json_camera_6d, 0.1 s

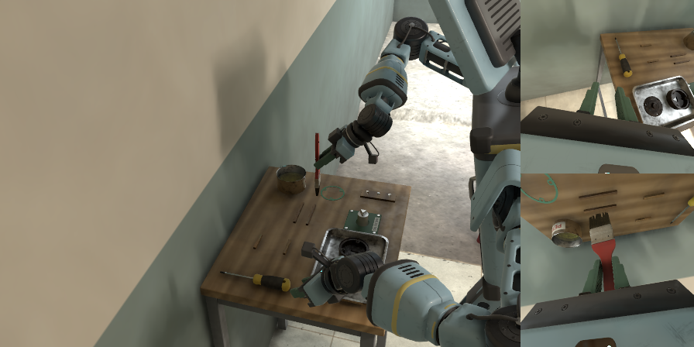R 172 -33 1513, -65 52 56, -22 57 -79, 19. L 92 252 1154, -46 32 83, 69 -46 56, 30. Base. Camera 1053, -7 -82 -57
{"right": {"position": [0.172, -0.033, 1.513], "rotation": [0.728, 0.638, 0.253, -0.225, 0.569, -0.791], "gripper": 0.019}, "left": {"position": [0.092, 0.252, 1.154], "rotation": [-0.557, -0.831, 0.008, 0.689, -0.457, 0.562], "gripper": 0.030}, "base": [0.000, 0.000, 0.000]}

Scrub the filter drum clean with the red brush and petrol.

{"right": {"position": [0.194, -0.004, 1.470], "rotation": [0.737, 0.610, 0.291, -0.156, 0.573, -0.804], "gripper": 0.000}, "left": {"position": [0.092, 0.252, 1.153], "rotation": [-0.556, -0.831, 0.007, 0.689, -0.457, 0.562], "gripper": 0.030}, "base": [0.000, 0.000, 0.000]}
